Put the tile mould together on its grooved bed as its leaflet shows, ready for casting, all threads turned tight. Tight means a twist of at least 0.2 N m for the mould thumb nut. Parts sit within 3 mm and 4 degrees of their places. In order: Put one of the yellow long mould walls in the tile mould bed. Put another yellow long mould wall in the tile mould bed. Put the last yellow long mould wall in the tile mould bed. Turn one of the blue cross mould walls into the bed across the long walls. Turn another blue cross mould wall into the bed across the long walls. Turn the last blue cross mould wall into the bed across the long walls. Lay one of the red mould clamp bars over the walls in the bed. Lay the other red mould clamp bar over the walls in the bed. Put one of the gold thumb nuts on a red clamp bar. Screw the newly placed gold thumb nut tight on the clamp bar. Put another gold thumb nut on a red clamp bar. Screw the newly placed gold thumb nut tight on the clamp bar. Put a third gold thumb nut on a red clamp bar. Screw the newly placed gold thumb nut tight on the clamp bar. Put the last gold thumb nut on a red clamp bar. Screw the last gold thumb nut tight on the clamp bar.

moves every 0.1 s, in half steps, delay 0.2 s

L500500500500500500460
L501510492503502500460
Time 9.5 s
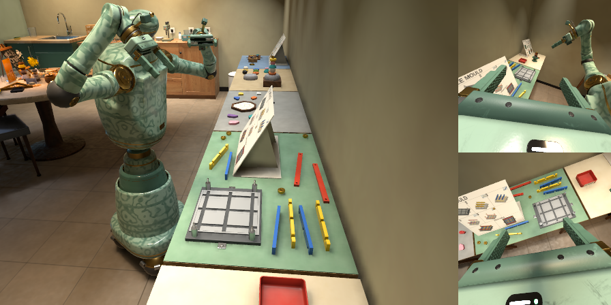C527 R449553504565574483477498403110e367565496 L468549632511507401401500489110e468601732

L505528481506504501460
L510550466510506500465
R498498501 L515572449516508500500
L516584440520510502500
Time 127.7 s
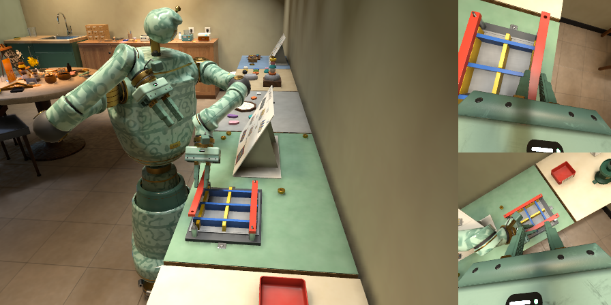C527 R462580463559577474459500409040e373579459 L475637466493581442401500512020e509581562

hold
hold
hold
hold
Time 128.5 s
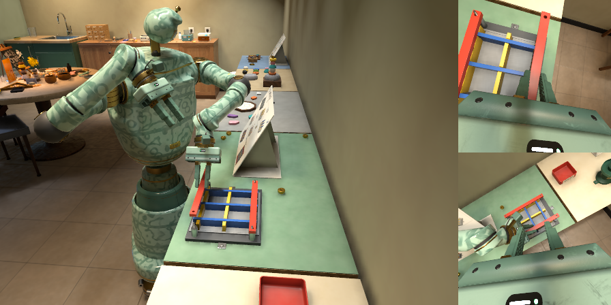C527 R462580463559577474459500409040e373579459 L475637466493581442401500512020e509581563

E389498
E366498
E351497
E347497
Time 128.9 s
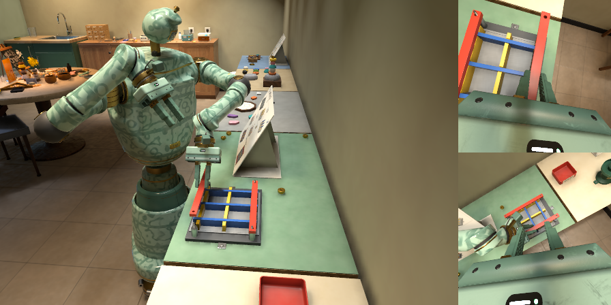C527 R462580463559577474459500409040e373579459 L475637466493581442401500512020e509581563

E352497
E368497
E392498
E424499
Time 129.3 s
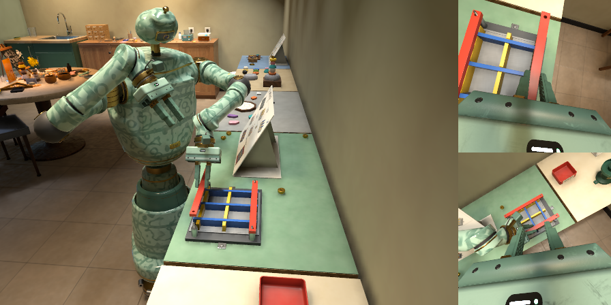C527 R462580463559577474459500409040e373579459 L475637466493581442401500512020e509581563

E457499
hold
hold
hold
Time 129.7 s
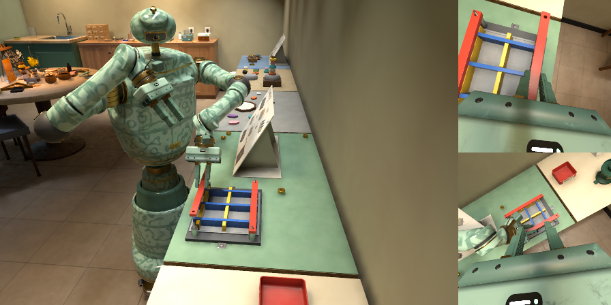C527 R462580463559577474459500409040e373579459 L475637466493581442401500512020e509581563

hold
hold
hold
L499508502
L498520501
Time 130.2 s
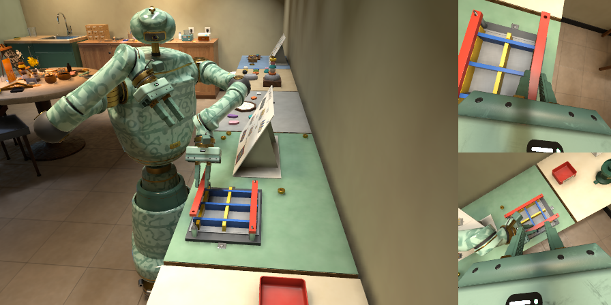C527 R462580463559577474459500409040e373579459 L475637466493581442401500512020e509581563

L498524501
L498520501
L499510502
hold
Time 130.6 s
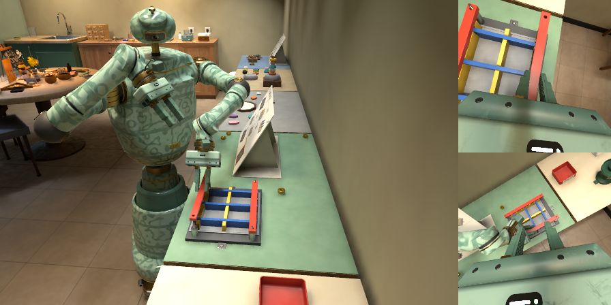C527 R462580463559577474459500409040e373579459 L475641466493581442401500512020e509583563

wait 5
L500498500
L500500500
L500504500
L500508500
L498508501
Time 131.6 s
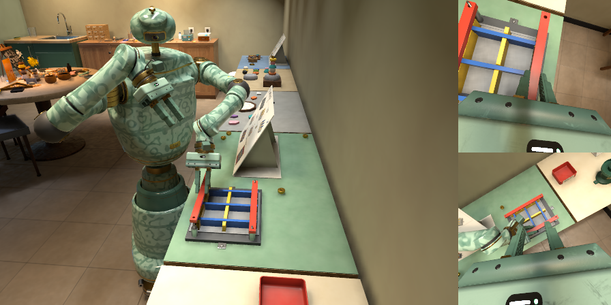C527 R462580463559577474459500409040e373579459 L475642466493581442401500512020e508584562

L498508501
L499508502
L499510502
L499508502
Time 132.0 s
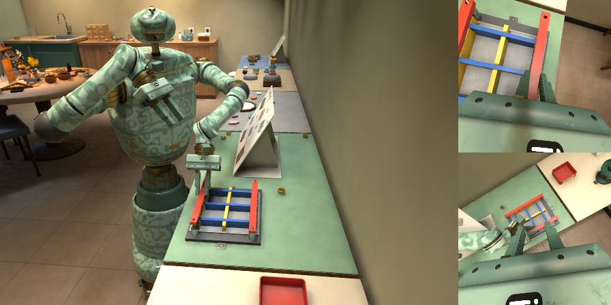C527 R462580463559577474459500409040e373579459 L475644466493581442401500512020e508585562

L499508502
L499508502
L499508502
L499508502
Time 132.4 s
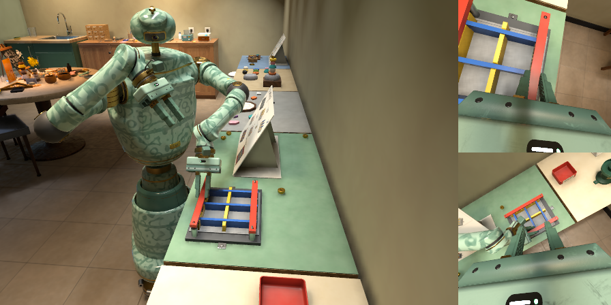C527 R462580463559577474459500409040e373579459 L475647466493581442401500512020e507587562

L499508502
L499506502
hold
L499498502
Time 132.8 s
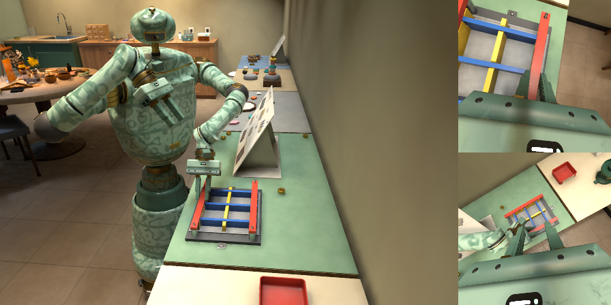C527 R462580463559577474459500409040e373579459 L475649466493581442401500512020e507588562

hold
hold
hold
hold
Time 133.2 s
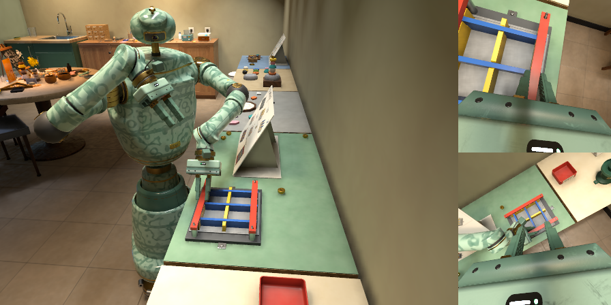C527 R462580463559577474459500409040e373579459 L475649466493581442401500512020e507588562

hold
L499498504502500501521
L501494504
L503478505
L508458508
L521438522500498500500
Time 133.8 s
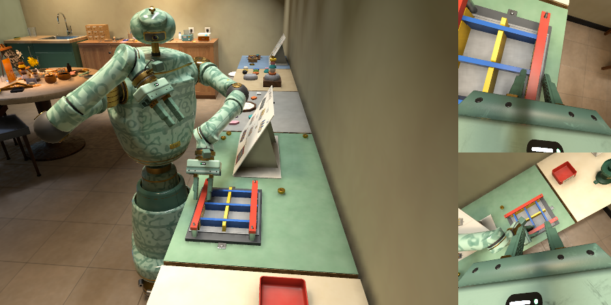C527 R462580463559577474459500409040e373579459 L475649466493581442401500511041e507588562

R501500502500500500508 L536420537498496499500
R514512508500498500500 L547414548498494499500
R531528515 L552416552498492499500
R552546521501496502500 L556420553498492501500
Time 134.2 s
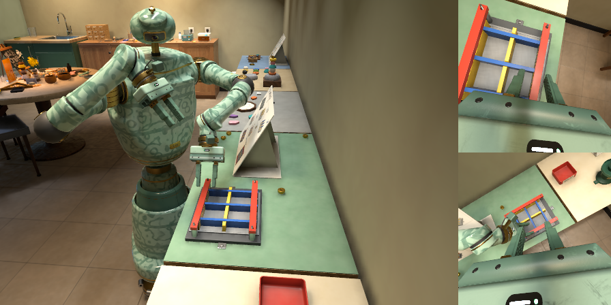C527 R462580463559577474459500409045e373579459 L480636470494581441401500510041e514579567

R570558525501492502500 L558420555499492502500
R577566529501492502500 L557422557499492502500
R576568531499492502500 L557420557498492499500
R578568532499490504500 L557420557498492499500
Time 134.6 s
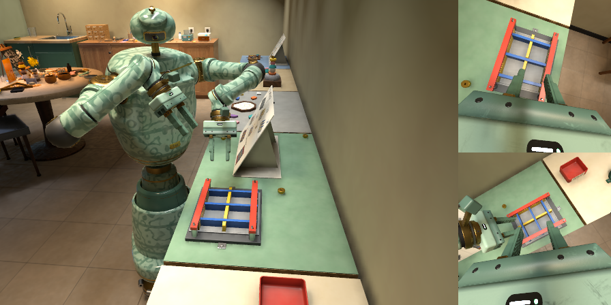C527 R473590467559578477463501407048e382584459 L492618482498580439400500504041e526568579

R578568532501490504500e561524512 L557422557498492499500
R578570532501490502500e558520514 L559422558498492499500
R578568532501490502500e558516516 L557420557498492499500
R578568532501488502500e561518521 L555426556500492500500
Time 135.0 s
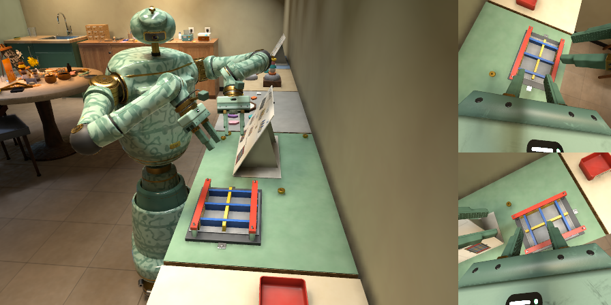C527 R490605474557580482470500405048e396590461 L504601494501578438400500498041e533559594

R578568532501488502500e562516525 L552430552499494502500
R578570532499490502500e563516528 L539446540499496502500
R579568530499490502500e565520534 L526464526500496500500
R578568527501490502500 L513482514
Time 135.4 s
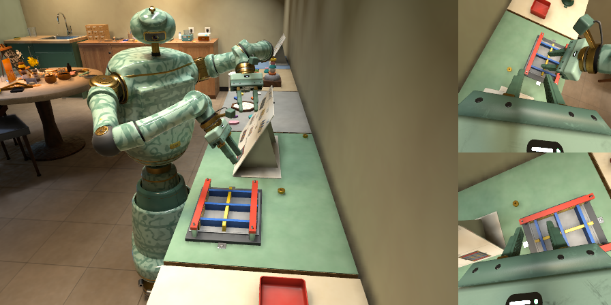C527 R508621481556582488478500402048e410594466 L516584506505577437400500493041e537552609

R577568529501492502500e564520546
R575566531499492502500e564512548
R571560528500492500500e561512552
R552546521
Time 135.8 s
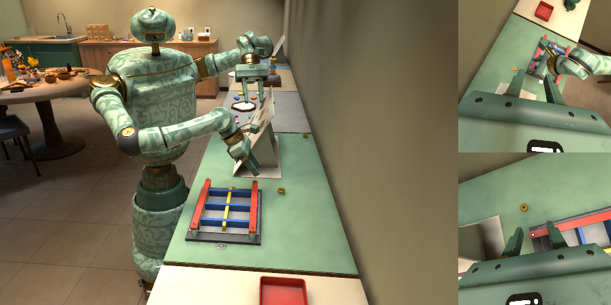C527 R525637487554584492485500401048e425599475 L520580510506577437400500491041e537550613

R534530513500498500500 L498498499
R517512507
hold
hold
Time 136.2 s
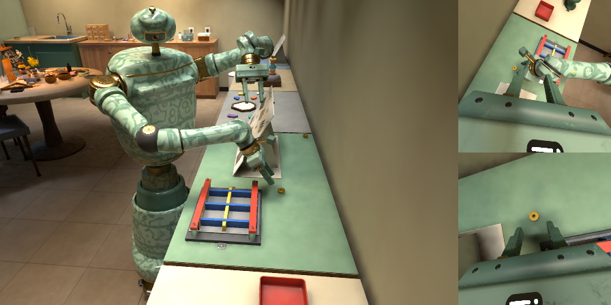C527 R537648492554584494489500401048e436601484 L520580510506577437400500491041e537550613

hold
hold
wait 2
R509512498
R520528495
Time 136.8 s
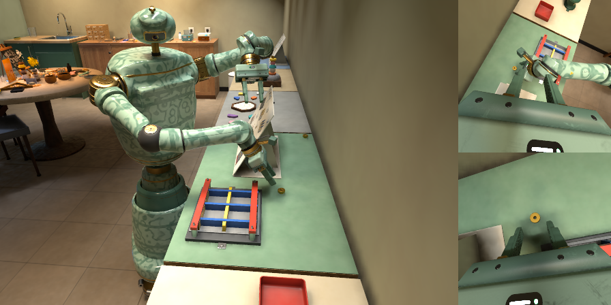C527 R538648492554584494489500401048e436601485 L520580510506577437400500491041e537550613

R526540497499498498500
R528542495
R524534496
R517524498500500500500
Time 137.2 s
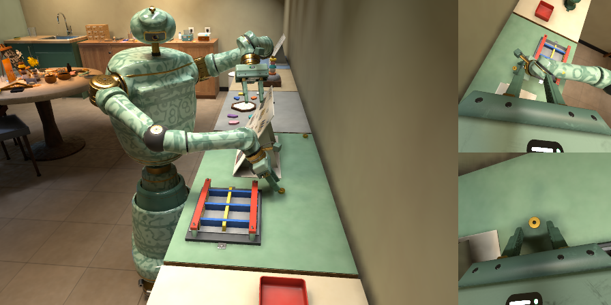C527 R542655491554584494490500401048e439603489 L520580510506577437400500491041e537550613

R508512500
hold
R500498500
R500498500500500500460
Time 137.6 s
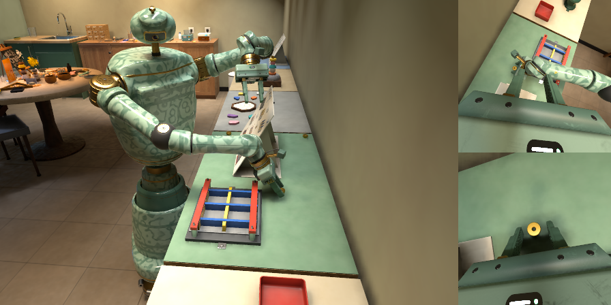C527 R545660491554584495490500400048e444604496 L520580510506577437400500491041e537550613

R499498502500500500460
R500500500500500500460
R500500500500500500490
R500500500498500499490
R500500500498500499490
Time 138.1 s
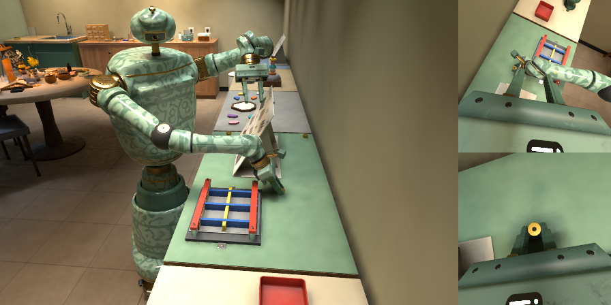C527 R545660491554584495490500400025e444604496 L520580510506577437400500491041e537550613

hold
hold
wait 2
R493482496
R485462488
